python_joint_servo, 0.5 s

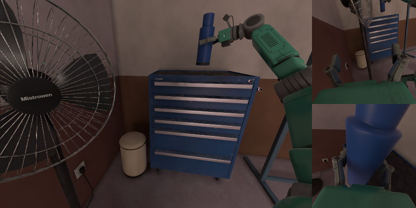R joints 144 71 80 50 -63 -65 148, 533 -735 1152, 96 18 -21, 19 -98 -1, 71. L joints 138 85 -3 127 47 -52 14, 359 288 701, 47 -85 22, -88 -48 3, 116. Torso joints 16. Base. Head -38 20. Camera 115 -60 1060, 74 -58 -35, -62 -79 0
right.servo_j([2.514, 1.234, 1.390, 0.868, -1.100, -1.138, 2.590])
right.gripper.move(0.071)
left.servo_j([2.403, 1.476, -0.053, 2.221, 0.813, -0.900, 0.250])
left.gripper.move(0.116)
torso.move(0.016)
base.move(0.000, 0.000, 0.000)
head.move(-0.664, 0.351)

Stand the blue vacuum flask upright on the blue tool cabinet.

right.servo_j([2.526, 1.233, 1.388, 0.891, -1.115, -1.135, 2.612])
right.gripper.move(0.062)
left.servo_j([2.410, 1.476, -0.068, 2.210, 0.808, -0.919, 0.255])
base.move(0.028, -0.077, -0.033)
